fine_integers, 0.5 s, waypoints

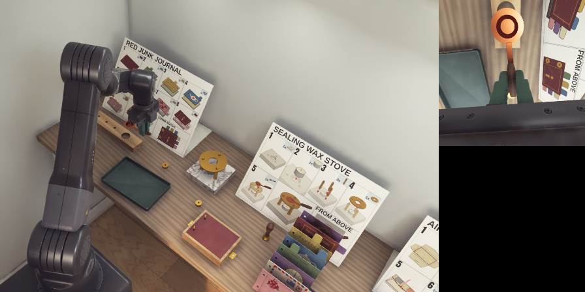R 576 247 114, 0 0 -100, 100 8 0, 12. Base. Camera -161 -518 1218, 58 35 -73, 62 -77 12
57647,24724,11443,21309,23046,20,1176,0,0,0

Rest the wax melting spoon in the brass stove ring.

61870,14266,15067,19382,24775,-85,660,10,13,1
